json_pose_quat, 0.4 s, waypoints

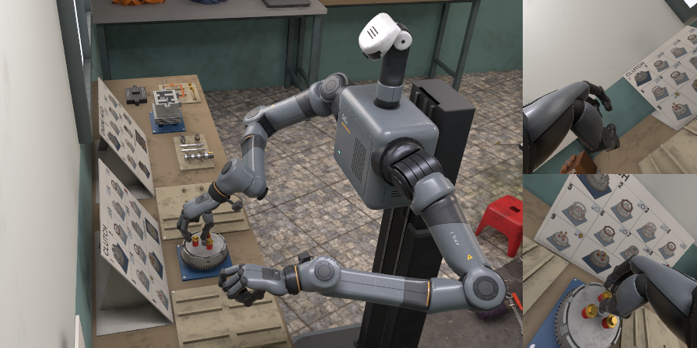R 552 -41 96, 5 0 -100, 99 -11 5, 22, tips 17 27 124, 25 66 125, 6 65 125, -13 40 66. L 529 307 198, 64 -12 -75, -74 14 -66, 13, tips 17 -26 108, 26 -67 110, 6 -44 75, -13 -40 67. Base. Camera 730 1222 1154, -23 -80 -55, -97 25 4
{"right": {"position": [0.552, -0.041, 0.096], "rotation": [0.015, 0.745, 0.667, 0.020], "gripper": 0.022, "thumb": [0.017, 0.027, 0.124], "index": [0.025, 0.066, 0.125], "middle": [0.006, 0.065, 0.125], "ring": [-0.013, 0.040, 0.066]}, "left": {"position": [0.529, 0.307, 0.198], "rotation": [0.222, -0.598, 0.720, -0.271], "gripper": 0.013, "thumb": [0.017, -0.026, 0.108], "index": [0.026, -0.067, 0.110], "middle": [0.006, -0.044, 0.075], "ring": [-0.013, -0.040, 0.067]}, "base": [0.000, 0.000, 0.000]}

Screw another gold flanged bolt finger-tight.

{"right": {"position": [0.549, -0.043, 0.097], "rotation": [0.005, 0.402, 0.915, 0.026], "thumb": [0.017, 0.028, 0.123], "middle": [0.006, 0.066, 0.125], "ring": [-0.013, 0.040, 0.067]}, "left": {"index": [0.026, -0.067, 0.109], "ring": [-0.013, -0.040, 0.066]}}
